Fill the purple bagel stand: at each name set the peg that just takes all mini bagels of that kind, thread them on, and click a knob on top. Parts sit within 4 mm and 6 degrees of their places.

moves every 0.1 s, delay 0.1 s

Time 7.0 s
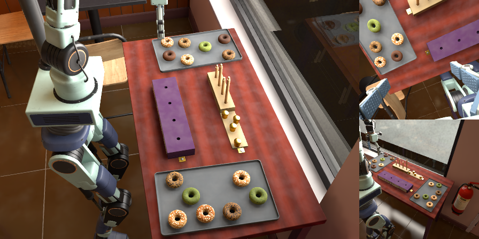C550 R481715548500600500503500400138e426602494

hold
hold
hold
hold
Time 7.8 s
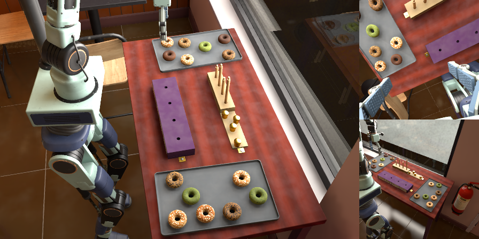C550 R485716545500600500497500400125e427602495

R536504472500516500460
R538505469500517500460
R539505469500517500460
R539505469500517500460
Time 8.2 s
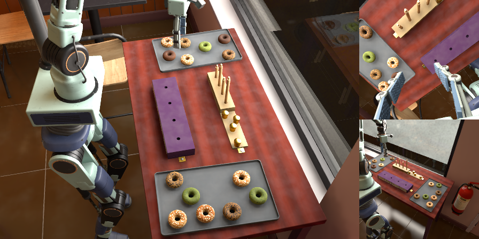C550 R501718532500600500473500404069e433603496

R540505469500517500468
R540505469499517499500
R539505469499517499500
R539505469500518499500
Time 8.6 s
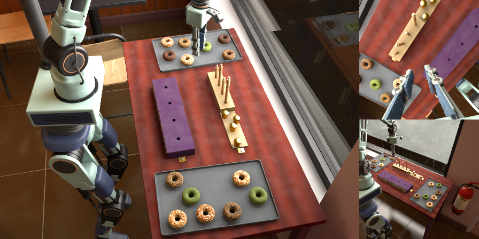C550 R518720518500600500449500414029e443607497

R539505469500517499500
R539507470500516500500
R536510472500514500500
R531512476500511499500
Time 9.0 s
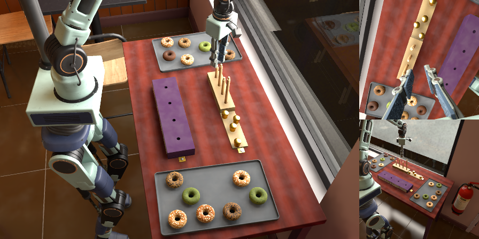C550 R535723505499600500429500430029e455614498

R520513484500506499500
R510512492
R504507497
R500502500
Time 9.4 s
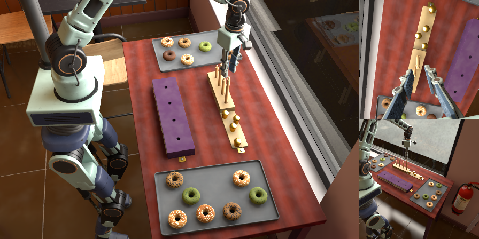C550 R543728498499600501423500436029e464620497

hold
hold
R502506500
R504514500
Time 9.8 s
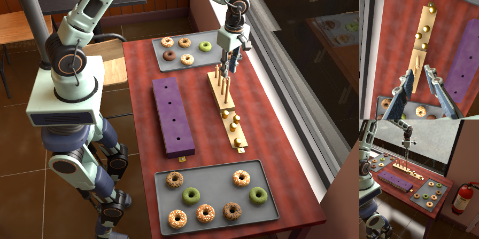C550 R542728498500600500424500436029e464620497

R503522500
R501526500
R500522499
R500515499
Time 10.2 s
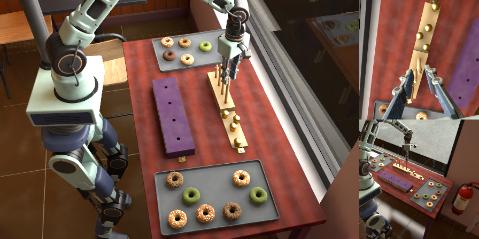C550 R543738499500600500424500435029e468623498

R500507500
R499503500
hold
R500500500500500500470
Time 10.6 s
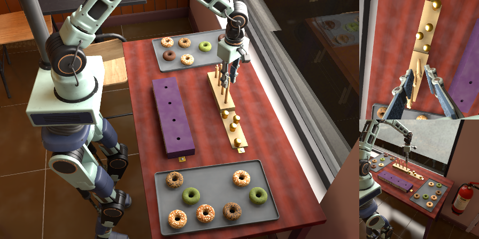C550 R543741498500600500424500435029e469625498

hold
hold
hold
hold
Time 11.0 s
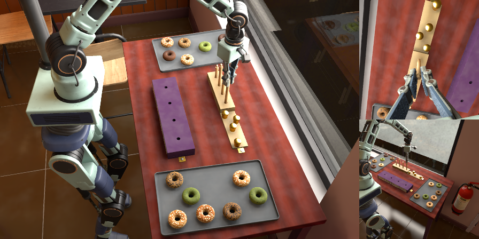C550 R543741498500600500424500435011e469625498

hold
hold
hold
R500491500
R500480500
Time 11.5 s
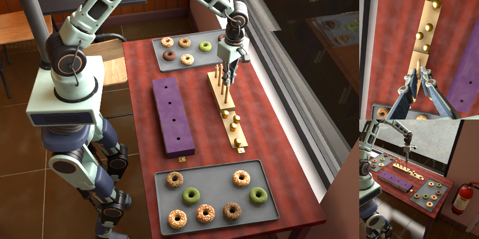C550 R543741498500600500424500435010e469625498

R499466500
R495459498
R480464490
R465477483
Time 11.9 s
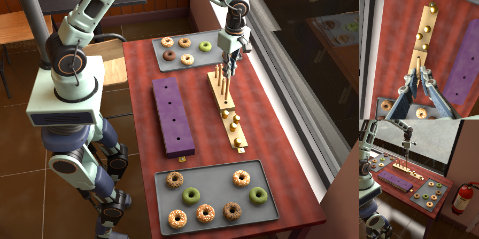C550 R543728498500600500424500436010e464619497

R455488478e464474489
R452494476499500501500
R451497476
R451497476
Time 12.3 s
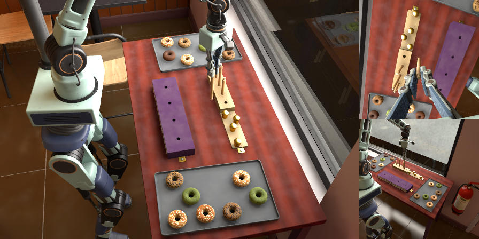C550 R525721489501600501424501435010e448608491

R451497476
R452498476
R457505478
R464513482
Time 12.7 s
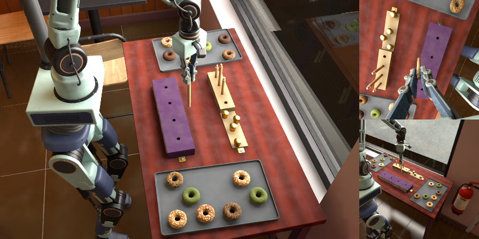C550 R503720479501600500424501435010e431600482

R478518490
R492517496499500500500
R500511499
hold
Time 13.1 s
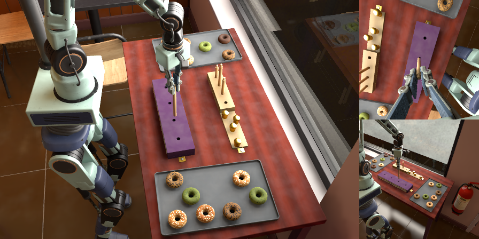C550 R493726474500600500424500436010e427599479

hold
hold
R497505503
R495510504
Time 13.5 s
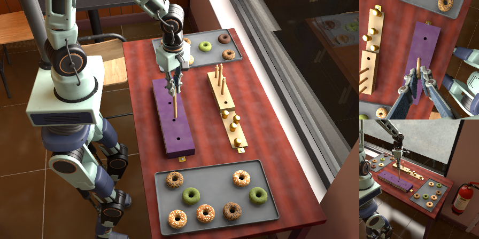C550 R493727474500600499424500435010e428599479

R496511503
R498510502
R500509501
R500507500
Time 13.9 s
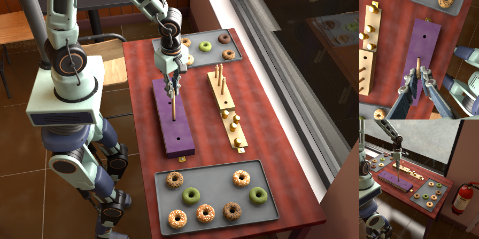C550 R492732475500600499424500435010e430600481

R500504500
hold
hold
R500506500
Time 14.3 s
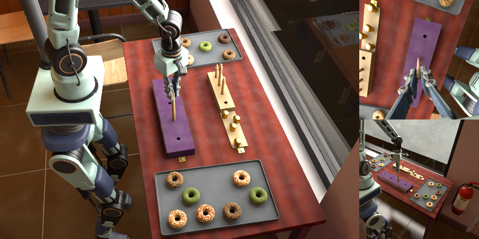C550 R492734475500600499424500435010e431600481

R500512500
R500515500
R499516500
R499515500
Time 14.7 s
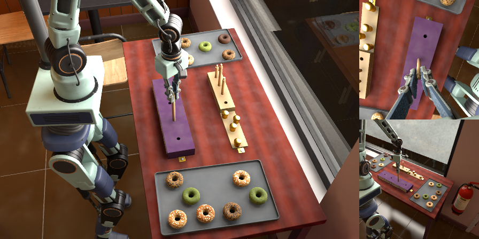C550 R492737475500600499424500435010e434601482

R499513500
hold
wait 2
R500502500
R500499500
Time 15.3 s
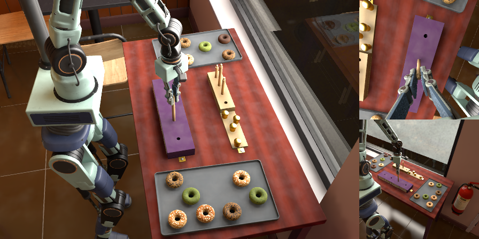C550 R492740475501600499424500435010e437602484

hold
hold
hold
R500499500500500500519
hold
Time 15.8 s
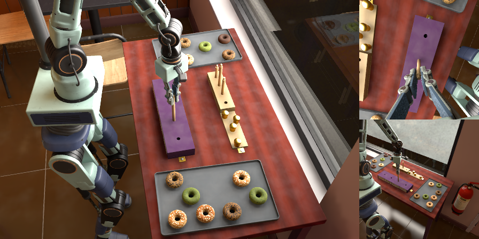C550 R492740475501600499424500435010e437602483

hold
hold
hold
hold
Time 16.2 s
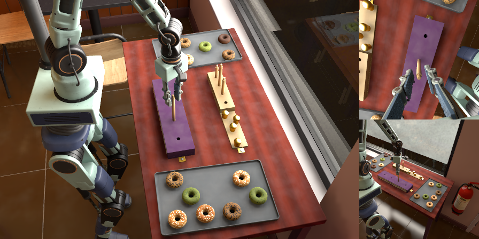C550 R492740475501600499424500435030e436602483

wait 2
R500493500
R500483501
R501470502
R505463505
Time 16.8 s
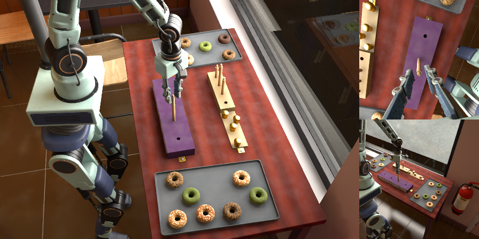C550 R492735476500600499424500435030e433601482

R516473516
R528489529
R536500537
R536503537
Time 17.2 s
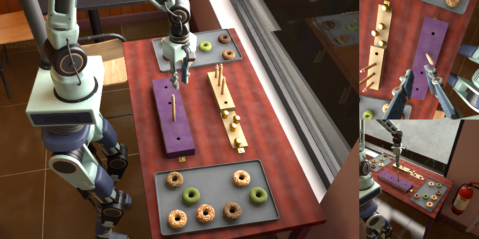C550 R500725484500600499424500436030e430600482

R536503537
R536504537
R536504537501500500500
R536504537e526519525
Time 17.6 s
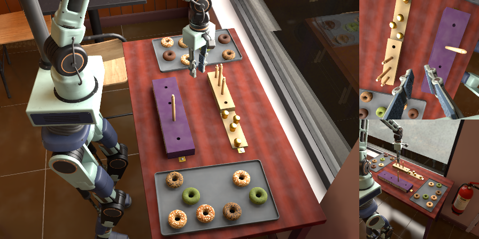C550 R516727500500600499424499435030e443606492

R536504537
R535505536
R533508533
R528511528
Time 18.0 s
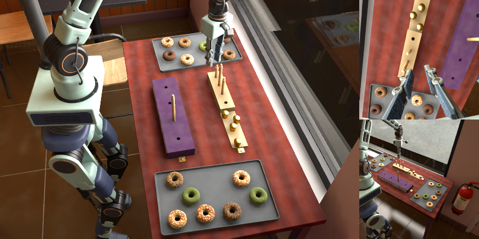C550 R531728516499600499424499435030e455615503

R519512520
R510512510
R504507503
hold
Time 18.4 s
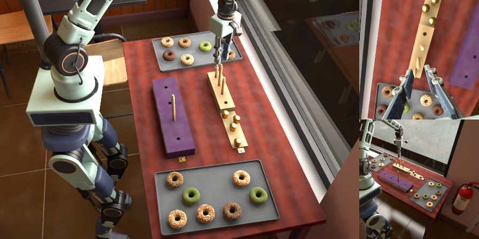C550 R539734523499600499424499435030e463623508

hold
hold
hold
R500507499
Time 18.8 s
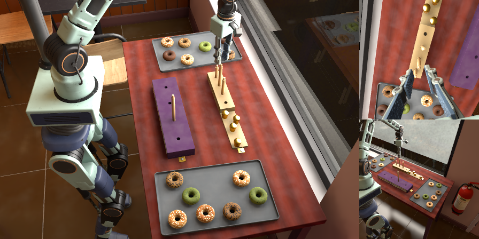C550 R539734523500600500424500435030e463623508

R500514499
R500523499
R500527500
R500523500
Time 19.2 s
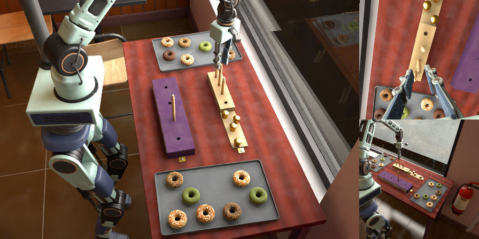C550 R539741523500600500424500435030e465625509

R500516500
R500508499
hold
hold
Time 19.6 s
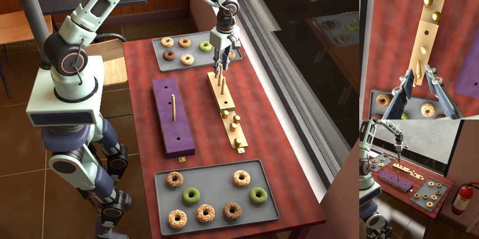C550 R539747523500600500424500435030e467628510

R500499500500500500470
hold
hold
hold
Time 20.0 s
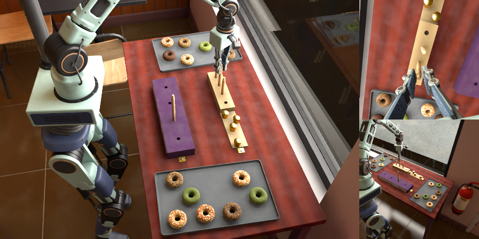C550 R539747523500600500424500435013e467628510

hold
hold
hold
hold
R500491500
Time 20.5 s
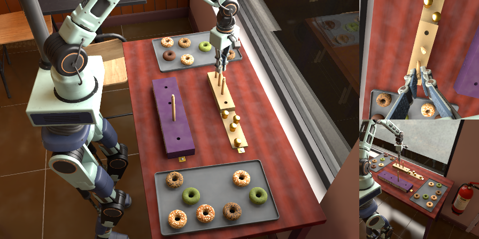C550 R539747523500600500424500435010e467628510

R500480500
R497466500
R492457500
R479456499
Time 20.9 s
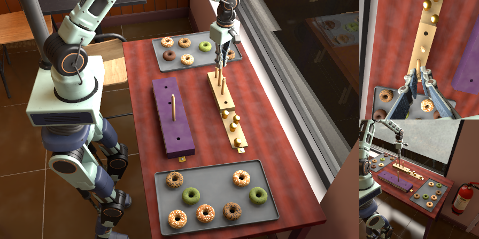C550 R538738523500600500424500435010e464624508

R466462497
R454475495
R447488494
R445495494
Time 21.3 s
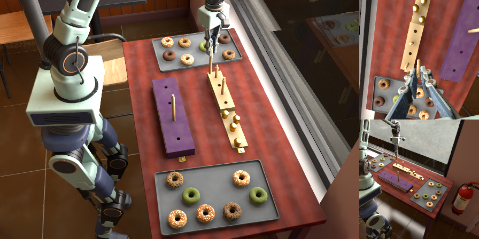C550 R525723522501600500424501435010e449612503

R444497494
R444500495
R445505495
R454516495
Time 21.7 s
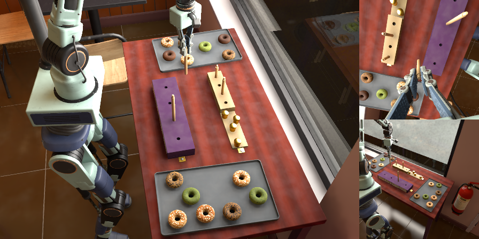C550 R501721519501600500424501435010e432603494

R464526496
R480526498
R492521499500499500500
R498511500
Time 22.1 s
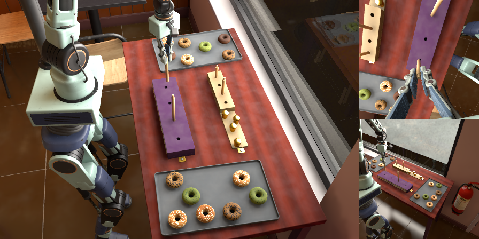C550 R485730518500600500424500435010e427601491

R500503500500500500500
hold
R500500500
R500501500
